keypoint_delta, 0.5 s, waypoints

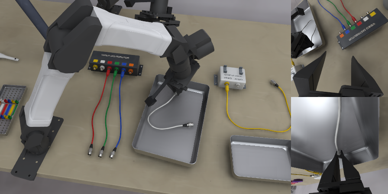R 108 675 505, 24 92 30, -79 1 61, 10. L 0 591 665, -12 84 -53, -59 37 72, 75. Camera 693, 1 81 58, 100 -1 0

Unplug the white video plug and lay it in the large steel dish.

R501500500512500491488500509 L500500500
